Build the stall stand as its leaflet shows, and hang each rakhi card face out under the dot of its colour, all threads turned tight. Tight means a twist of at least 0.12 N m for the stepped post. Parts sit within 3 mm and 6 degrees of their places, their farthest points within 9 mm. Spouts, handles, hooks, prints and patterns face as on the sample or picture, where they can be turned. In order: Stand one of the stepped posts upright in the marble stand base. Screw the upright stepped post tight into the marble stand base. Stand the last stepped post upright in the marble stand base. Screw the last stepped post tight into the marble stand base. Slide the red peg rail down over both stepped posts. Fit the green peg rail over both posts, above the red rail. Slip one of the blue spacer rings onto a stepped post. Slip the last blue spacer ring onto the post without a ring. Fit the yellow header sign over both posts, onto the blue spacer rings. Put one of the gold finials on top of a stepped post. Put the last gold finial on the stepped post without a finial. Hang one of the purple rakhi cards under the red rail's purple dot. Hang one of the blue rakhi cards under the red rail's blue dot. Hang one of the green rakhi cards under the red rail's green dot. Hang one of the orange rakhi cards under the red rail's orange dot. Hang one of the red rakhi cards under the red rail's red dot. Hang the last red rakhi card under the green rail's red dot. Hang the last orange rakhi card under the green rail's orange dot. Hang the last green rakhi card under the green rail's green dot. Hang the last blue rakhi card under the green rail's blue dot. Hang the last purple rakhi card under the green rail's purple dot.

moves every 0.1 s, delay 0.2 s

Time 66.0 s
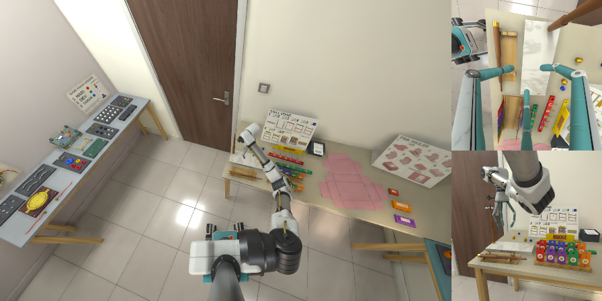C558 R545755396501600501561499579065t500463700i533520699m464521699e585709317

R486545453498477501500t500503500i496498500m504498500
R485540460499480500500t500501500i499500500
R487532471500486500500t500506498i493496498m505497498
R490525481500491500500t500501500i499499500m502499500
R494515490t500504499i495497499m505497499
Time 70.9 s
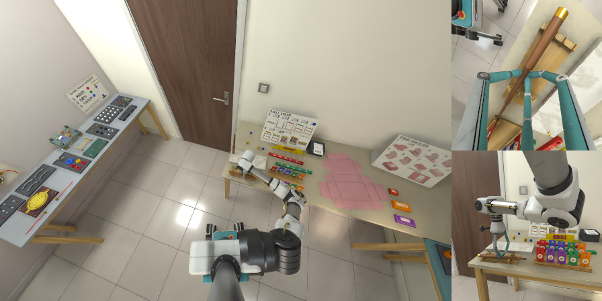C558 R540791372500600500523500597008t500482699i506505698m497504699e598717302

Rt500527490i471481484
Rm527478483
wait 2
R499490499500499499500m527477483
R500481500500498498500
R502475502499494494500
R504474505498491489500m526476483
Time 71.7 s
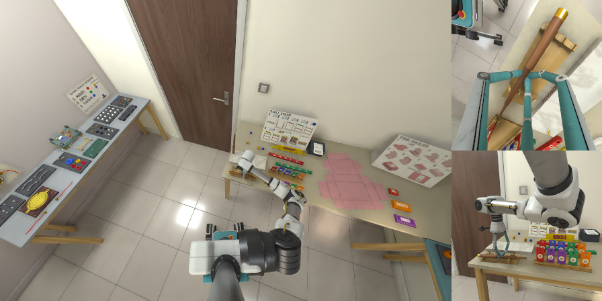C558 R540790372501600500523500597006t500483699i505504698m497504699e598716302

R506475508497487485500
R508476510498486482500
R510477510498485481500
R511478510499484480500e490477525
R512479510500484480500e495468527
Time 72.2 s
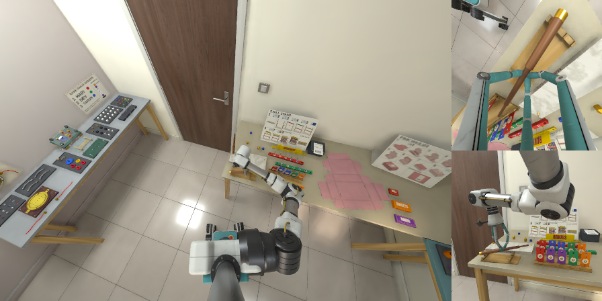C558 R544780375518598499508500600006t500483699i504504697m497504699e595712309

R513481511501484480500e499463526
R514482510502485481500m526475483e499466522
R514483510503485481500e498468520
R514483510504485481500e498474515
R515484511505484481500
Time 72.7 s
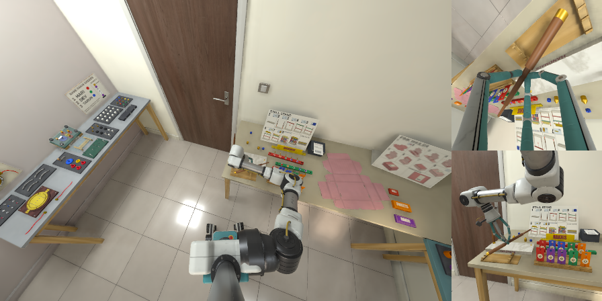C558 R551771380544589507485500599006t500483699i504504697m497504699e592700319

R516485510505484481500m525475482
R516485510506484482500
R516485510507484482500
R516486510508484482500
R517487510509484482500
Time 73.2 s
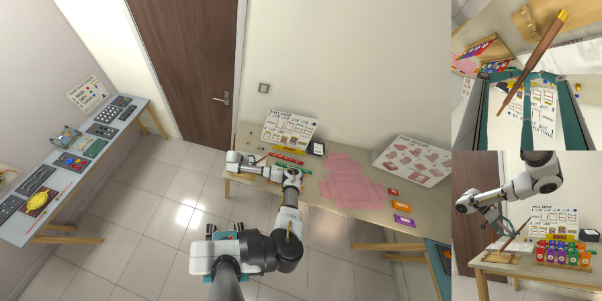C558 R559764386563574525463500593006t500482699i504504697m496503699e591692324

R518487510510484483500
R519488510511485483500t501528489m525474482
R520489510511485484500e514491496
R519490510512484484500e515494494
R520490511513484485500e518497491
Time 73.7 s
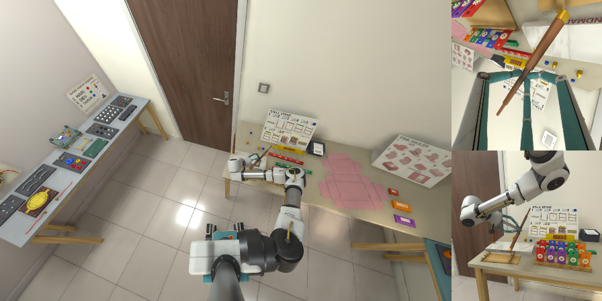C558 R567758393570552549443500582006t500482699i503504697m496503699e594690323

R521491510513484485500
R522491511514484486500
R522493512514484487500e521503484
R522494512515484488500e523510478
R522497511514486489500e522514476
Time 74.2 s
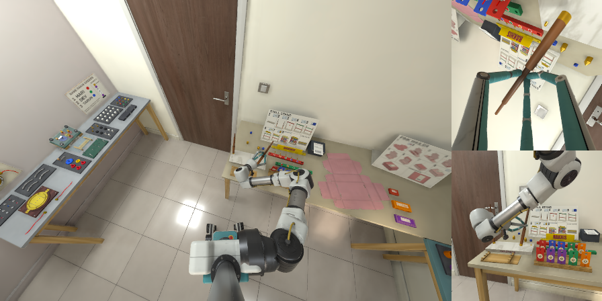C558 R576753399565526572426500567006t500482699i503504697m496503699e601688320

R521499511513487490500e518516477
R516504509511490492500
R511508506508492495500t501529489m525474483
hold
R502503501502497499500
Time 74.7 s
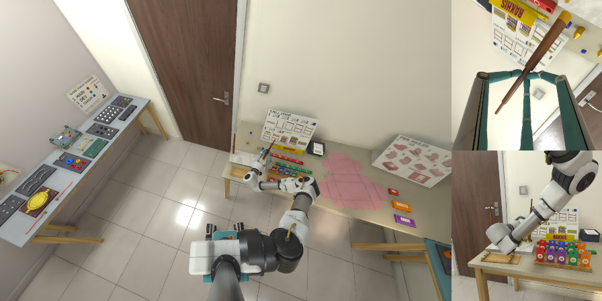C558 R583752405552503585415500552006t500482699i503504697m496503699e608693312

hold
R499499499
hold
hold
R499499499499500498500
R499501499499501497500e500505497
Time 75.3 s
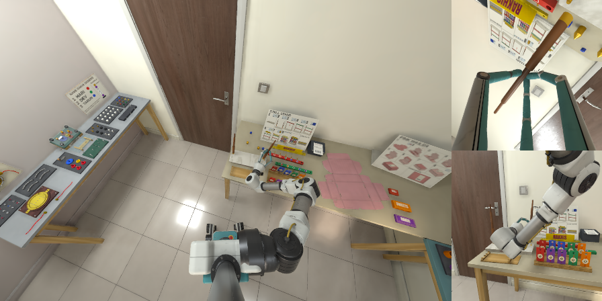C558 R584753406549500587413500549006t500482699i502503697m495502699e609695311

R499503500498501496500e500508495
R499504500498500496500
R500504500498500496500
R499504499498500496500
R499504499498500496500
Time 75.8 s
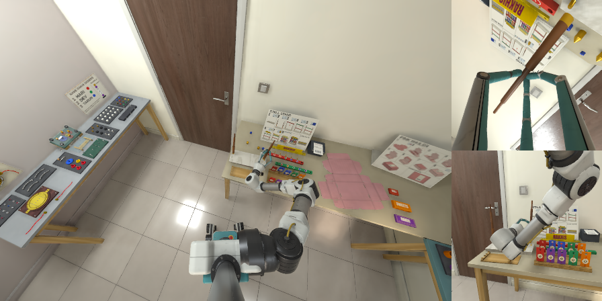C558 R584755406550500587413505550006t500482699i502503697m495502699e608696310

R499505499
R499505499
R499505499
R498504499t501529489i478483486m529475481
R499504499t501529489m530476480
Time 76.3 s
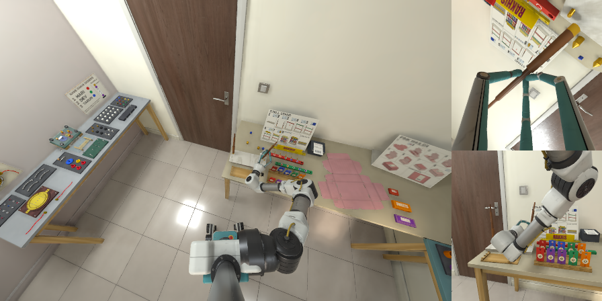C558 R584757406550500587414509549007t500482699i498503696m492501700e607698310

hold
hold
R499499499t501528489m532477480
hold
hold
R499496499499500498500
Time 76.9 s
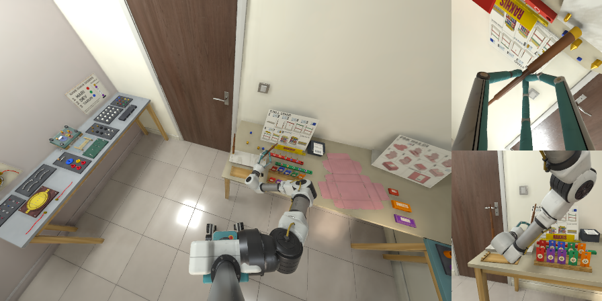C558 R584759406550500587414509549008t500482699i498503696m492502700e606699310

R499493499498500497500
R499490499498500495500t501528489m533478480
R499489499498500495500
R499492499497500495500
R499494498497500495500
R499497498497500494500
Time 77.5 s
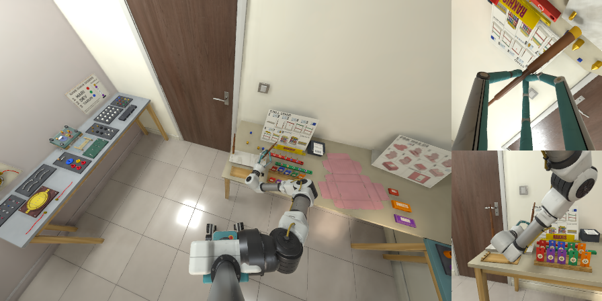C558 R584757407550500587414514549008t500482699i498504696m492502700e607698310

R499498498498500494500t501528489m534479479
R499498499498500494500
R499498499497500495500
R499498499497500495500
R499498499497500495500e502502497
